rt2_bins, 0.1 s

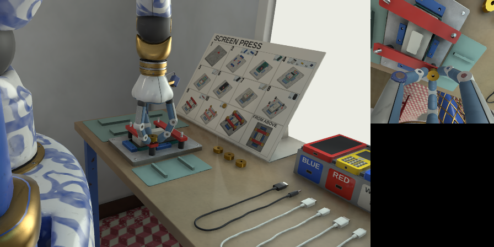R 251 -299 59, 2 -1 -100, -99 -16 -2, 20, tips 0 -17 146, 18 10 146, -15 9 146. Base. Camera -441 -117 359, 88 -33 -35, -33 -94 6

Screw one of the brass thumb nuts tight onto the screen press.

0 128 128 128 128 128 143 216 128 127 128 128 128 128 128 128 128 128 128 128
